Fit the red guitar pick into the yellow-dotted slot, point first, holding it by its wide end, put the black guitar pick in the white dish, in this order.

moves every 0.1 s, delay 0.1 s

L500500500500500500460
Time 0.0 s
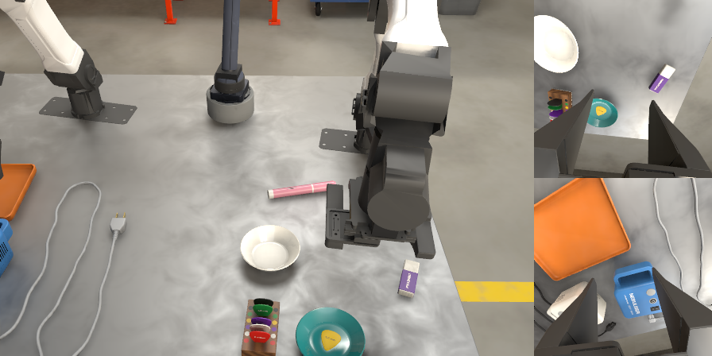C542 R390630396502600502598499481075 L535631369499600501598501482075

L497501499500497500460
L493502497501493500460
L489502493502488499466
L485502488501484499500
L482502487501481499500
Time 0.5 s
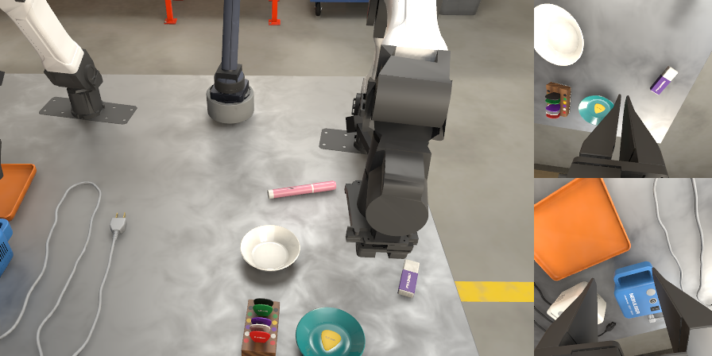C542 R390630396502600502598499482075 L531632366499600502600501496007

L482502487501480499500
L482503487501480498500
L482503488501480498500
L482503489501480499500
L482503489501479499500
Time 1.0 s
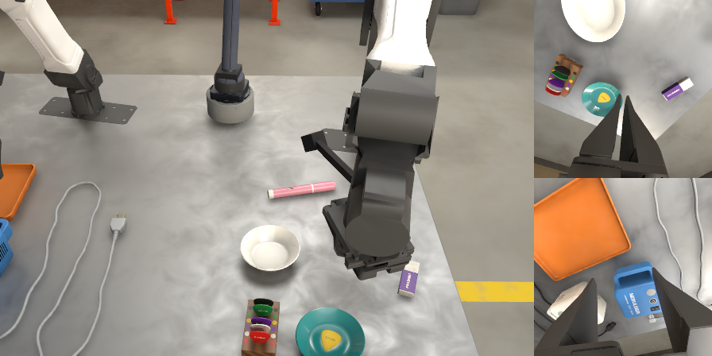C542 R390630396502600502598499482075 L523632360499600501596500530007

L482503488500480499500
L482504487500480499500
L482504487500480499500
L482504488500479499500
L482504489499480500500
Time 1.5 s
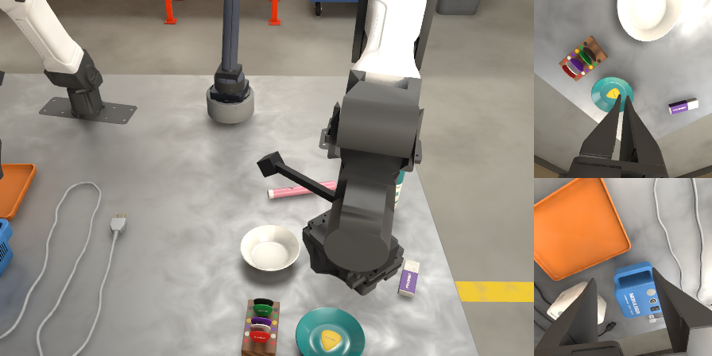C542 R390630396502600502598499481075 L515633354499600500580501560007

L483504489499480500500
L483505488499480500500
L482506486499479500500
L482506486499479500500
L482507486499480500500
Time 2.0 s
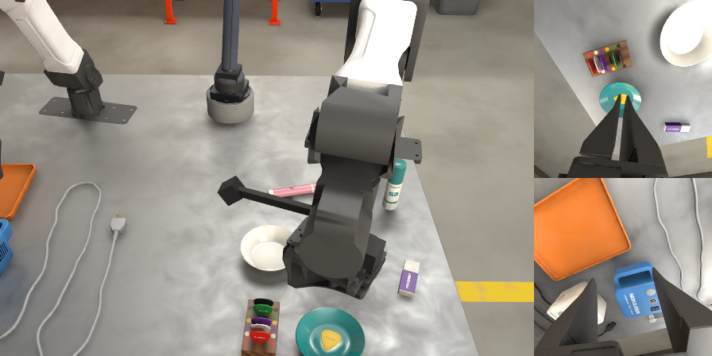C542 R390630396502600502598499482075 L507634348498600497554503584007

L483508487500480500500
L483509487500480500500
L484509487500481500500
L486510489500483500500
L489510492501486499500
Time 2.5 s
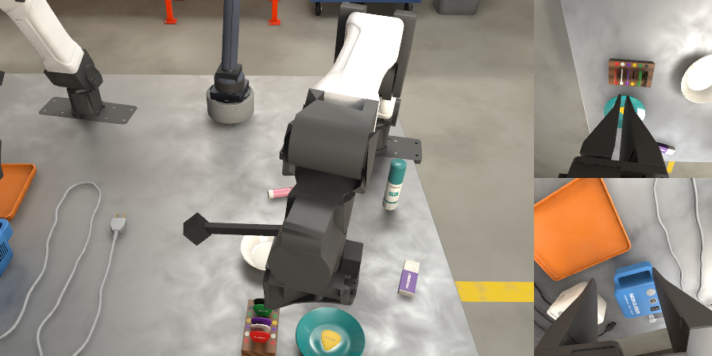C542 R390630396502600502598499482075 L499636342498600495525505597007

L492510494501489499500
L494508496501493499500
hold
hold
hold
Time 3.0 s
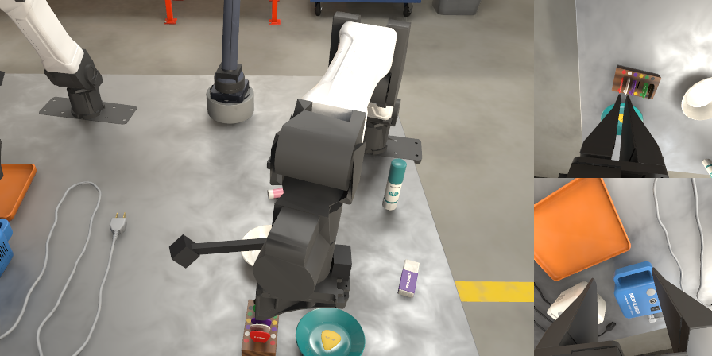C542 R390630396502600502598499481075 L497638341498600496515504599007

L498509499500501498500
L497513498501503497500
L497516498501503497500
L499517499501503497500
L499516498
L498517498
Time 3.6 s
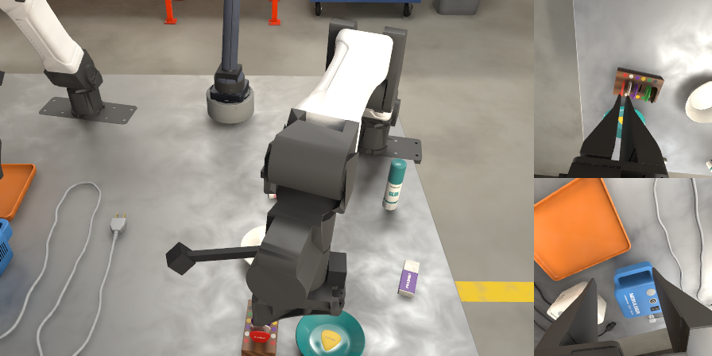C542 R390630396502600502598499481075 L497641340500600495518504598007

L498515499
hold
hold
L499509500
hold
hold
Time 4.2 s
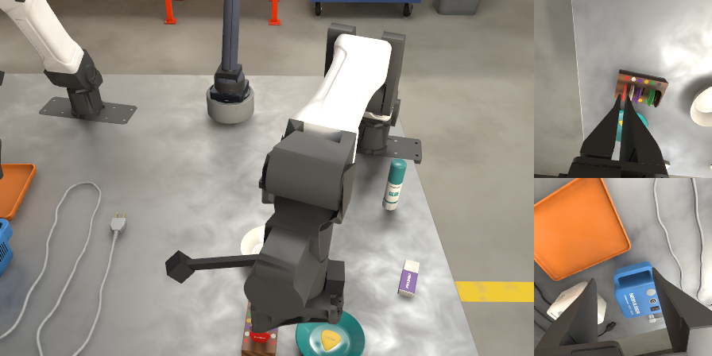C542 R390630396502600502598499481075 L497643339500600496518504598007

L499512501
L500516502501501498500
L500519503502501498500
L499515501
L498512499
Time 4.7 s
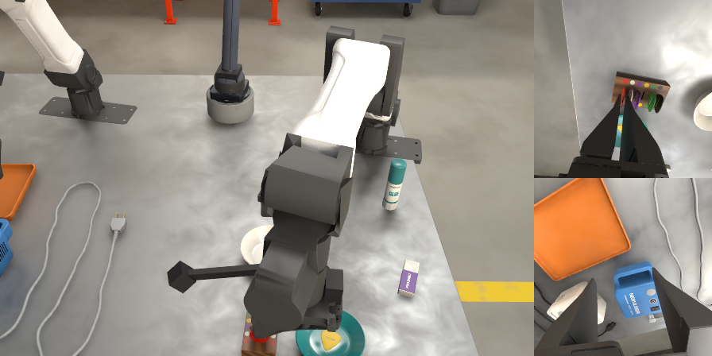C542 R390630396502600502598499481075 L497647340501600498518502598007

hold
hold
L499505501
hold
hold
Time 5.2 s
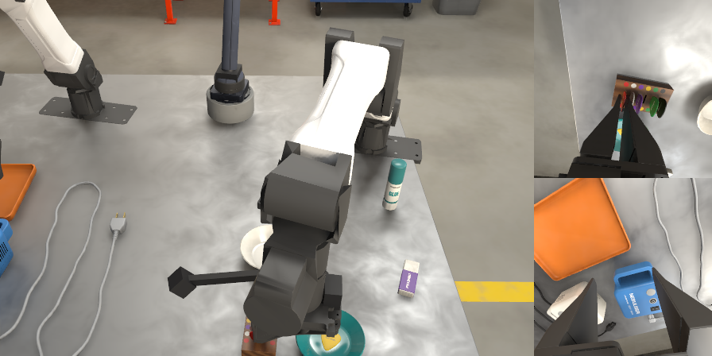C542 R390630396502600502598499481075 L497649339501600498518502598007

L499503502501501499500
L500501503
L500501503
L499501502
L499501502501501499500
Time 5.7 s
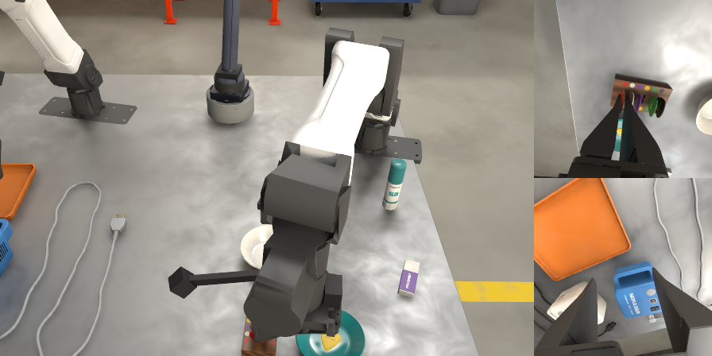C542 R390630396502600502598499481075 L497649340502600498518501598007

hold
hold
L499502501500501499500
hold
hold
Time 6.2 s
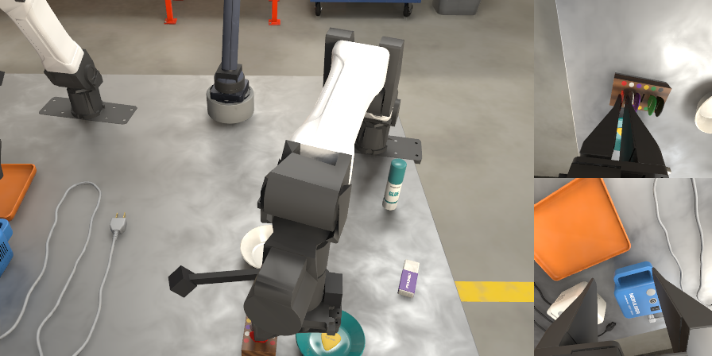C542 R390630396502600502598499481075 L497648340502600499518501598007

hold
hold
hold
L498500500500501499500
L498499499499501499500
hold
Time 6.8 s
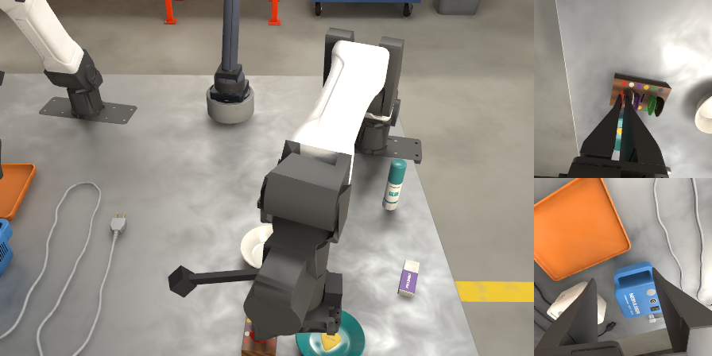C542 R390630396502600502598499481075 L497648340502600499518501598007

hold
L499501500500501500493
hold
hold
hold
hold
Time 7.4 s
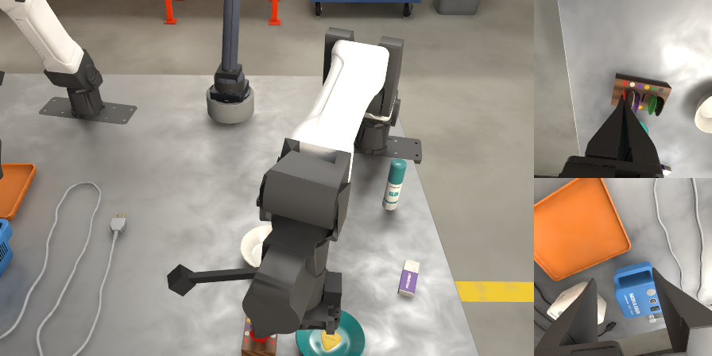C542 R390630396502600502598499481075 L497648340502600498518501598000

hold
L499496500
L499489499499501500500
L500477498497499502500
L501470499496497503500
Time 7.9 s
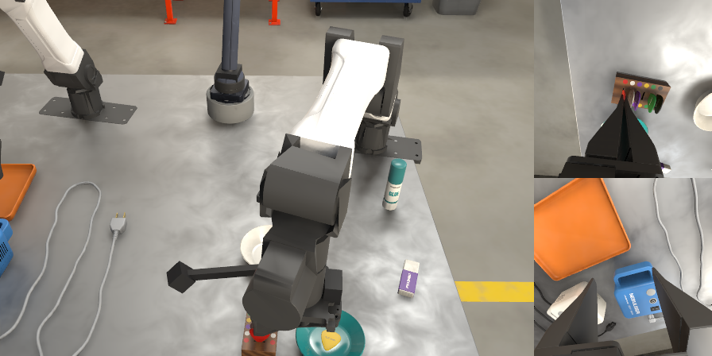C542 R390630396502600502598499481075 L497645339501600497518503598000

L498470504497498503500
L497473508497500502500
L500477512497500501500
L502483518498500500500
L501494515
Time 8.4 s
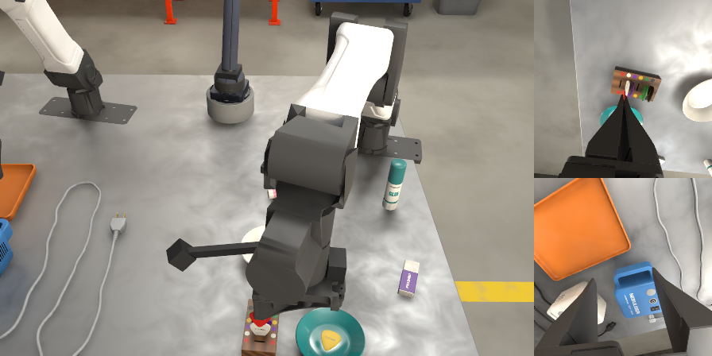C542 R390630396502600502598499482075 L497638343500600496517504599000

L499504509
L499510504499500500500
L499509502
L498505500
L498501499
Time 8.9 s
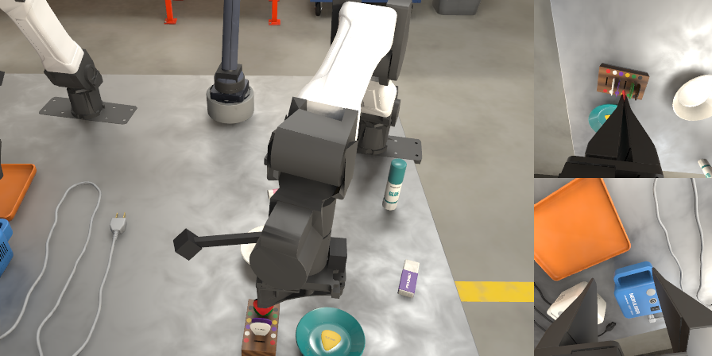C542 R390630396502600502598499481075 L498642346501600497517503598000

hold
L498495499
hold
hold
L498495500498500500500
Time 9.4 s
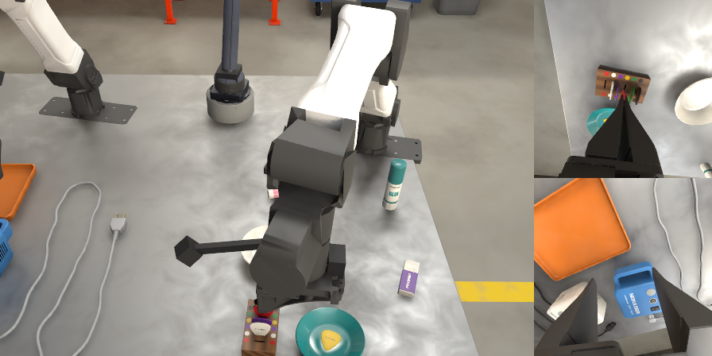C542 R390630396502600502598499481075 L498644346501600497517503598000

L497497501
hold
L498496500498500500500
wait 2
L499497500
L499499500
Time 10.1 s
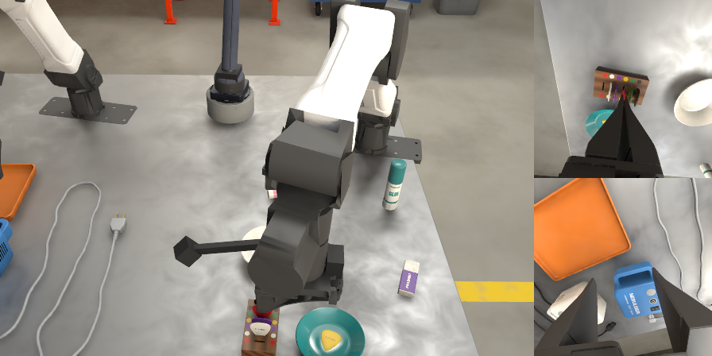C542 R390630396502600502598499481075 L498645347501600497517503598000

L499501500
L498500499
L498501499
L499501499
L499499499
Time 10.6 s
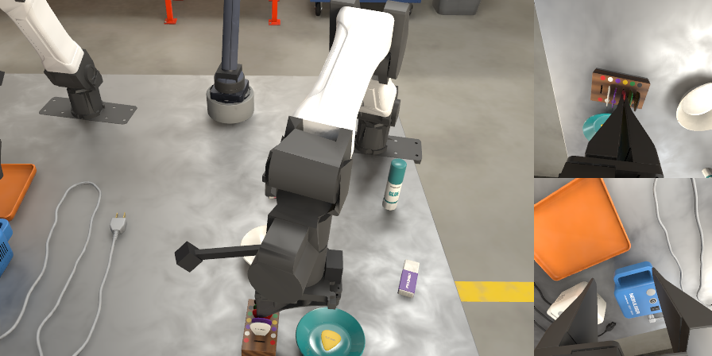C542 R390630396502600502598499481075 L498648347501600497517503598000

hold
hold
L499497499498500500510
L499497499498500500508
hold
hold
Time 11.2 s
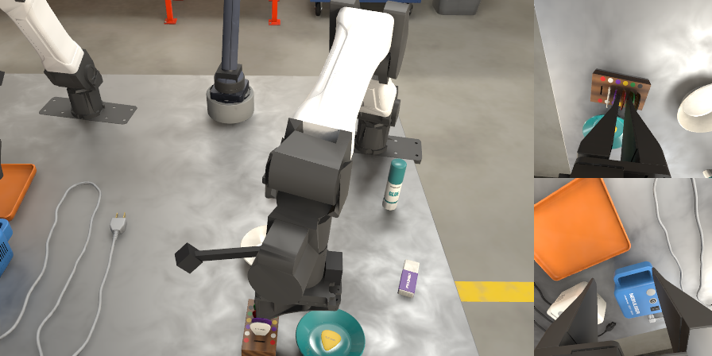C542 R390630396502600502598499481075 L498648347501600497517503598007

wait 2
L500487501499500499500
L500478502
L499473503
L499475503
L499480507
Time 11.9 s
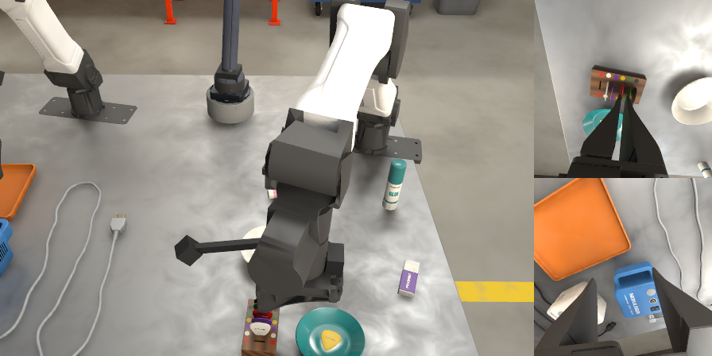C542 R390630396502600502598499481075 L498644349502600499518501598007

L500486508
L501494509
L501500506
L500501502
hold
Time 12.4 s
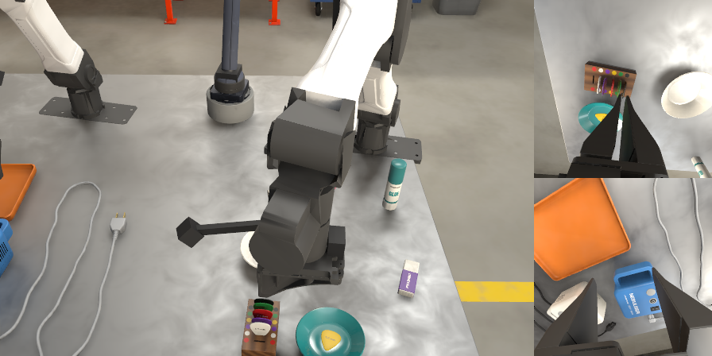C542 R390630396502600502598499481075 L499642352501600498518502598007

L499496500
hold
L499496499
L499496498
L499499498
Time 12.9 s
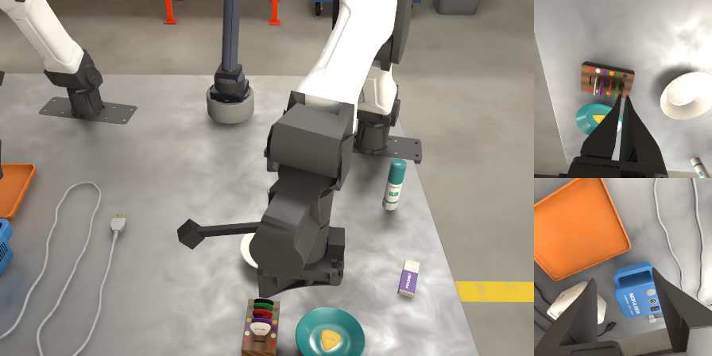C542 R390630396502600502598499481075 L499643352502600498518501598007

L498504498
L499508499497500500500
L499508498
L499504499
hold
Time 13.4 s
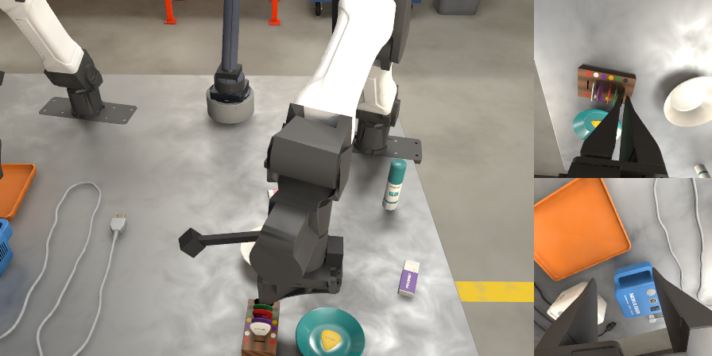C542 R390630396502600502598499481075 L498647352501600497518503598007

hold
hold
L499497499498500500493
hold
hold
hold
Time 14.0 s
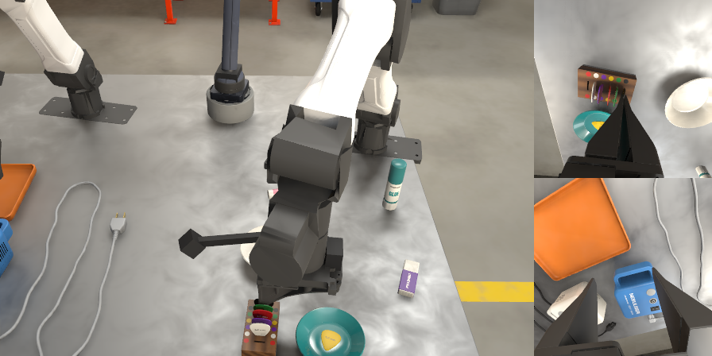C542 R390630396502600502598499481075 L498647352501600497518503598000

hold
hold
L500491500
L501484500499500499500
L500474501
L499467501498500500500
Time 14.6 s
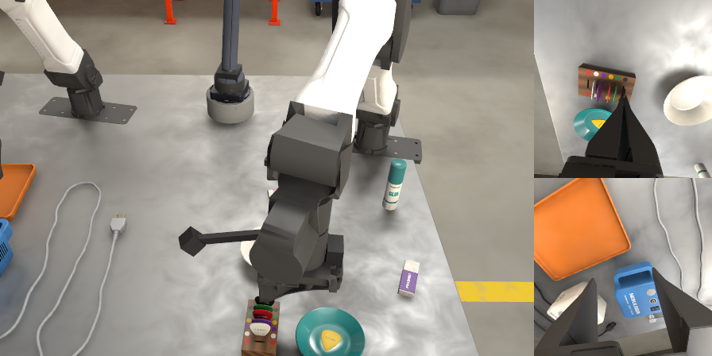C542 R390630396502600502598499481075 L499644352502600498518502598000

L500470504494501500500
L501476510489503499500
L502480519485504498500
L503486527484504498500
L503493530483505498500
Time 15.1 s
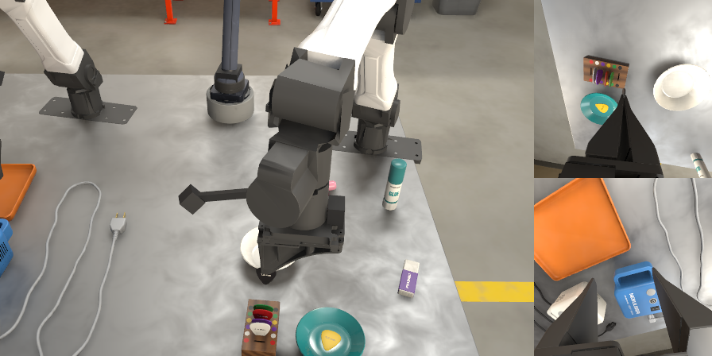C542 R390630396502600502598499481075 L499635358503598482522517596000

L504499531483505498500
L504503530483505498500
L505506529483504498500
L505509528483504498500
L504512527483505498500
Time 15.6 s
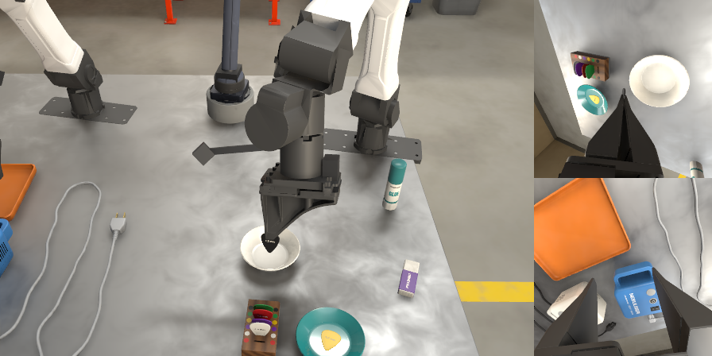C542 R390630396502600502598499481075 L501637373504590456531541586000

L503513522485505498500
L502512517488504498500
L502507509
L501502504496502500500
hold
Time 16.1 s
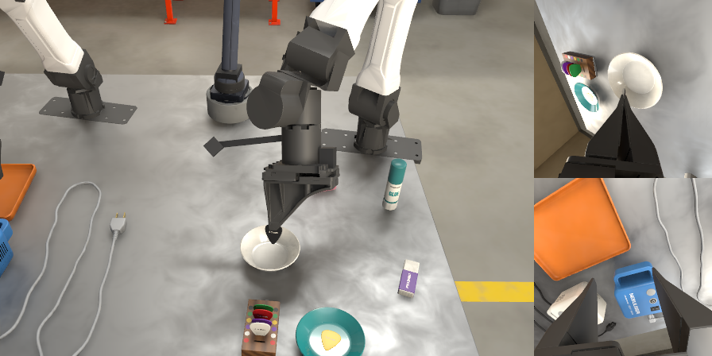C542 R390630396502600502598499481075 L502642380504582443537552577000

hold
L497514502500500499500
L495528502501499499500
L496532503
L499524502
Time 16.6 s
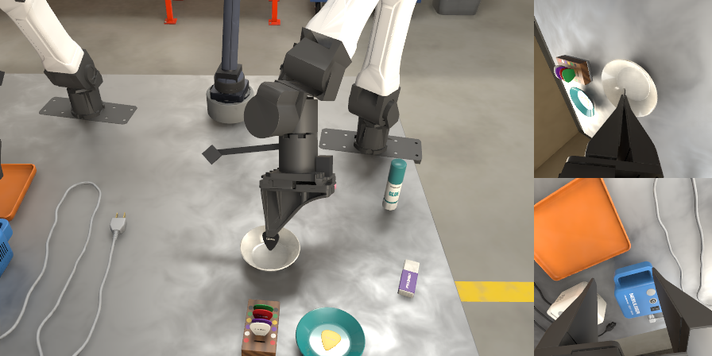C542 R390630396502600502598499482075 L501649381504582444537551578000

L500514501
hold
hold
hold
L502508503501499498520
hold
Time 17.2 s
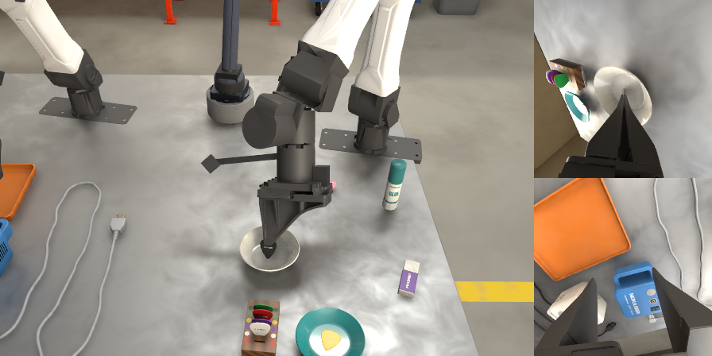C542 R390630396502600502598499481075 L500651380503582442536553577000

hold
L502506503501500499500
L502500504
L501490507499500500500
L501474510499500501520
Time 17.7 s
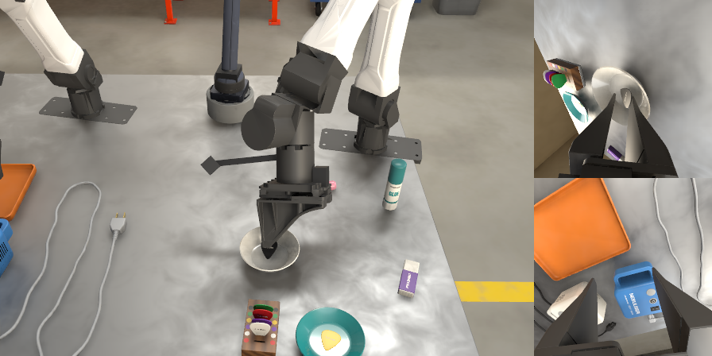C542 R390630396502600502598499481075 L501651381504582443537552577020

L500457513
L500448511
L498447507
L499459503
L500477501
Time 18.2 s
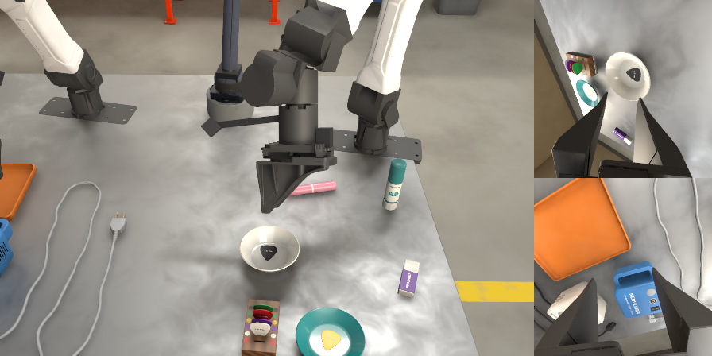C542 R390630396502600502598499481075 L501633386503582443537552577040

hold
L500493500
hold
hold
hold
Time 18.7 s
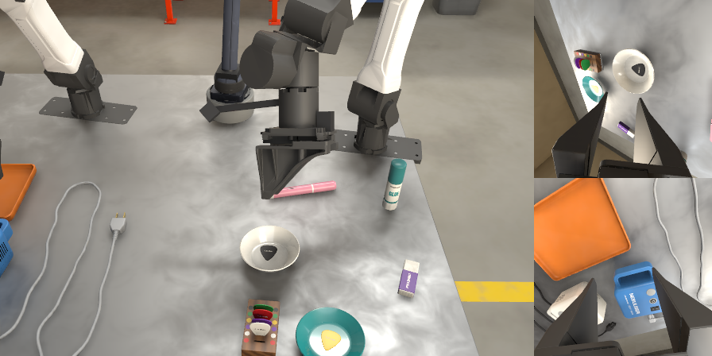C542 R390630396502600502598499481075 L501631386504582443537552577040

hold
hold
hold
hold
hold
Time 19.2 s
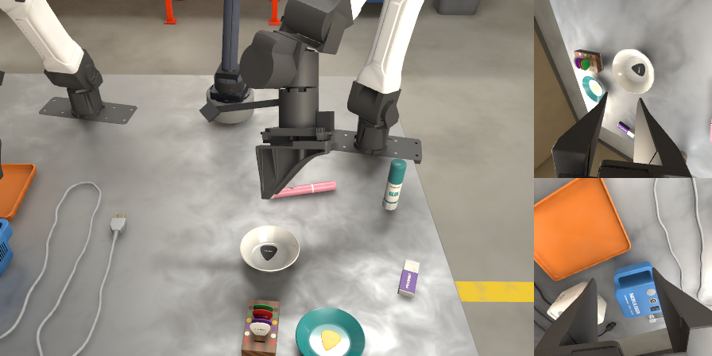C542 R390630396502600502598499481075 L501631386504582443537552577040

done
